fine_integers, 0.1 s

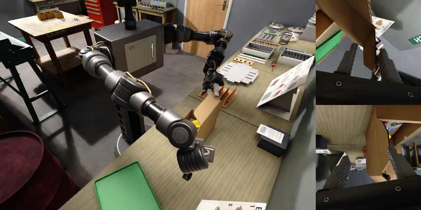R 685 -153 198, -25 70 -67, -89 -44 -13, 67. L 565 102 243, 63 -73 -28, 48 8 87, 38. Base. Camera 862 -543 776, -56 50 -66, 68 73 -1
68523,-15337,19800,-21333,12430,8371,6671,56458,10249,24308,15623,9991,1969,3784,0,0,0

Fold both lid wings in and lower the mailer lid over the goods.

68417,-15237,19911,-21348,12435,8344,6671,53904,14254,26788,15802,11209,477,5184,-9,0,2
